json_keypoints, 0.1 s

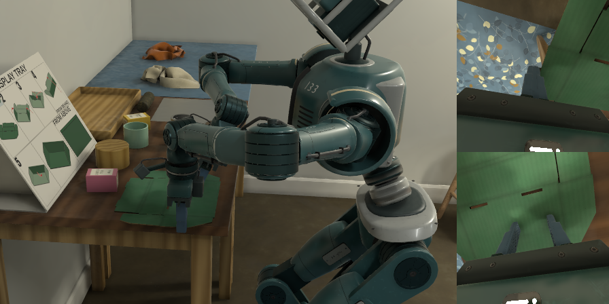R 377 42 18, 37 0 -93, -2 -100 -1, 50. L 392 246 13, 1 0 -100, -1 -100 0, 0. Base. Camera 252 1434 668, 3 -93 -37, -100 -5 3
{"right": {"points": [332.6, 42.3, 128.8, 378.1, 77.3, 17.7, 376.7, 7.0, 17.3]}, "left": {"points": [390.8, 246.3, 133.0, 391.7, 236.3, 13.0, 391.9, 256.3, 13.0]}, "base": [0.0, 0.0, 0.000]}

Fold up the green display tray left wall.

{"right": {"points": [333.3, 42.1, 122.3, 378.1, 77.2, 11.0, 376.5, 6.9, 10.4]}, "left": {"points": [391.8, 246.5, 127.0, 392.8, 236.3, 7.0, 393.0, 256.3, 7.0]}, "base": [0.0, -0.1, 0.000]}
